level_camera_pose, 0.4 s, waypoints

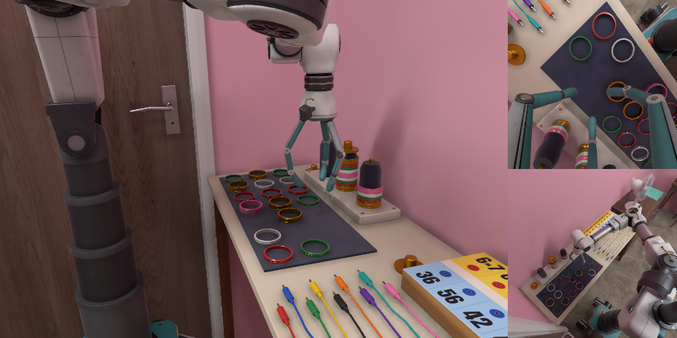R 131 301 781, 0 100 0, -55 0 84, 62, tips 0 -38 199, 32 18 199, -32 18 200. Base. Camera 416, -1 32 95, 100 4 0
R533575445500600500445500584062t500500500i500500500m500500500 B500500500

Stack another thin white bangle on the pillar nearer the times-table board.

R506590433500600500442500582062t500499500
